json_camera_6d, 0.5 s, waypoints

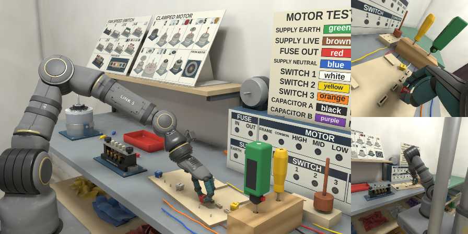R 76 207 888, 16 92 35, 61 18 -77, 12, tips 12 24 104, 20 49 105, 5 50 105. Base. Camera 442, 0 -97 -23
{"arm": {"position": [0.076, 0.207, 0.888], "rotation": [0.775, -0.340, 0.532, 0.610, 0.183, -0.771], "gripper": 0.012, "thumb": [0.012, 0.024, 0.104], "index": [0.020, 0.049, 0.105], "middle": [0.005, 0.050, 0.105]}, "base": [0.000, 0.000, 0.000]}

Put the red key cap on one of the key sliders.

{"arm": {"position": [-0.035, 0.121, 0.998], "rotation": [0.313, -0.364, 0.877, 0.948, 0.067, -0.310], "gripper": 0.000, "thumb": [0.014, 0.038, 0.100], "index": [0.019, 0.042, 0.103], "middle": [0.005, 0.045, 0.103]}, "base": [0.000, 0.000, 0.000]}
